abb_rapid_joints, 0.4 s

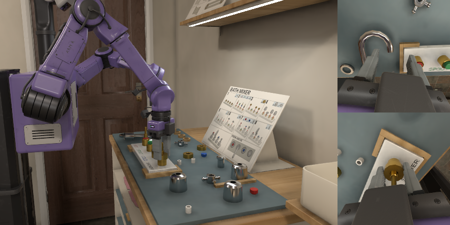R joints 159 -12 10 121 23 -42 63, 421 -160 72, 1 0 -100, -75 -66 -1, 40. L joints 129 43 54 112 -40 -90 74, 459 171 124, 0 0 -100, -15 -99 0, 60. Torso joints 722. Base. Camera 226 -1140 395, 22 96 -17, 98 -22 -1
T_ROB_R: MoveAbsJ [159.2,-11.5,10.2,121.2,22.9,-42.3,63.4], vmax, fine, tool0;
T_ROB_R: g_MoveTo 39.7;
T_ROB_L: MoveAbsJ [129.3,43.3,54.5,111.9,-39.7,-89.6,74.2], vmax, fine, tool0;
T_ROB_L: g_MoveTo 59.7;
Set_torso [721.8];
Set_base [0.0,0.0,0.0];

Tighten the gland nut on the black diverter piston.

T_ROB_R: MoveAbsJ [159.0,-11.0,10.4,121.2,21.9,-42.1,61.6], vmax, fine, tool0;
T_ROB_R: g_MoveTo 49.8;
Set_base [0.2,0.0,0.0];
